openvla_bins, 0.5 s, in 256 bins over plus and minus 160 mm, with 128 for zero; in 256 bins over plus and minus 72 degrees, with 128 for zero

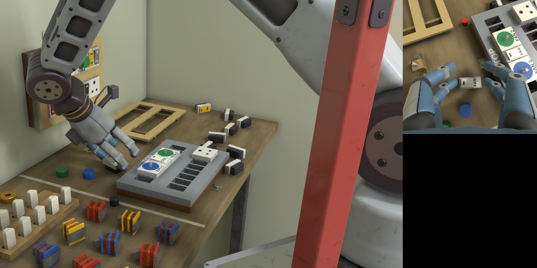R -184 43 995, 34 58 74, 75 31 -59, 51, tips 18 -34 146, 18 33 146, -18 33 147, -18 -34 146. Base. Camera 1265, 5 -91 -40

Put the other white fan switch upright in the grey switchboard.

128 128 130 115 122 139 66 128 133 128 128 122 128 128 122 127 128 133 128 128 128 128
